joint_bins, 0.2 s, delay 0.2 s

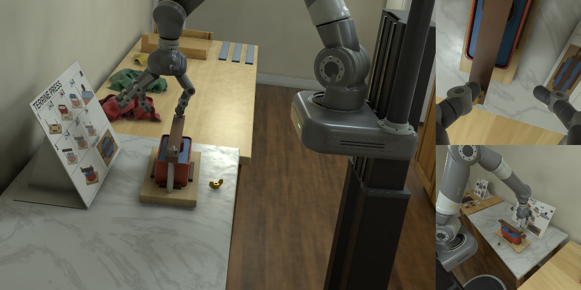R joints 38 25 26 115 -29 50 -27, 522 -132 1021, 0 0 -100, 98 21 0, 73, tips 0 -51 175, 30 125 157, 0 46 177, -30 125 157. Torso joints 839. Base. Camera 499 1676 1654, -7 -92 -38, -99 4 11

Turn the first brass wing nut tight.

143 130 138 129 120 129 101 117 128 128 128 128 128 128 128 128 128 128 128 128 129 128 128 128
